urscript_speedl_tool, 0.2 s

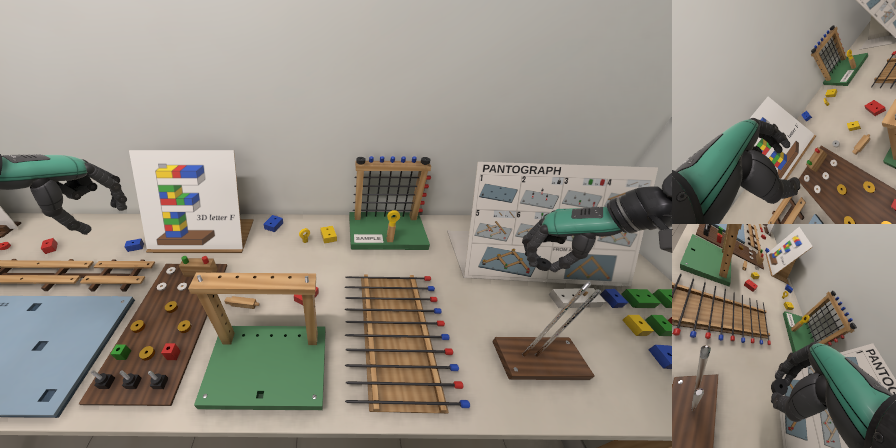R 408 412 378, 1 100 0, -81 1 58, 17, tips 16 29 124, 24 62 125, 6 60 125, -10 42 56, -22 42 51. L -399 294 378, 6 99 14, -43 15 -89, 46, tips 15 -16 125, 24 -77 125, 6 -78 126, -10 -40 66, -22 -40 59. Base. Head 0 35. Camera 1355, 0 64 77, 100 0 0

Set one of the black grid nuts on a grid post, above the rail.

speedl(in_tool([0.098, 0.098, -0.180, 0.00, 0.02, -0.18]), a=5) # right
rq_move(249) # right
set_thumb([0.000, 0.000, 0.000]) # right
set_index([0.000, 0.000, 0.000]) # right
set_middle([0.000, 0.000, 0.000]) # right
set_ring([0.000, 0.000, 0.000]) # right
set_little([0.000, 0.000, 0.000]) # right
speedl(in_tool([0.000, 0.000, 0.000, 0.00, 0.00, 0.00]), a=5) # left
rq_move(133) # left
set_thumb([0.000, 0.000, 0.000]) # left
set_index([0.000, 0.000, 0.000]) # left
set_middle([0.000, 0.000, 0.000]) # left
set_ring([0.000, 0.000, 0.000]) # left
set_little([0.000, 0.000, 0.000]) # left
set_base([0.000, 0.000, 0.00])
set_head([0.00, 0.00])
